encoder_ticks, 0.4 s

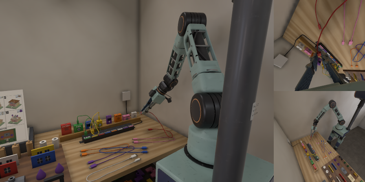R joints 35 33 2 110 68 32 24, 580 -184 160, 57 23 -79, -77 49 -41, 16. Torso joints 434. Camera -192 448 518, 78 -58 -22, -59 -80 0
2441,2427,2074,3299,2827,2408,2324,16,434

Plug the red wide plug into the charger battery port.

2336,2262,2091,3398,2688,2303,2212,0,434
